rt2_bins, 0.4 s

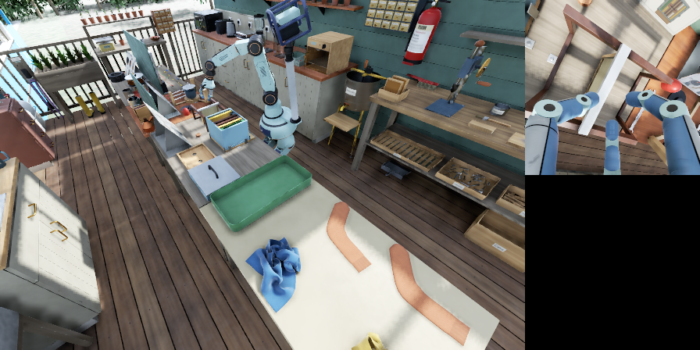R 363 -300 227, 27 -19 -94, -3 -98 19, 39, tips 0 -27 147, 24 14 147, -24 13 147. Base. Camera 1001 1305 984, -41 -58 -70, -79 61 -5

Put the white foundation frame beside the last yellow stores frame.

0 129 121 101 156 164 132 186 128 128 128 128 128 128 128 128 128 128 128 128
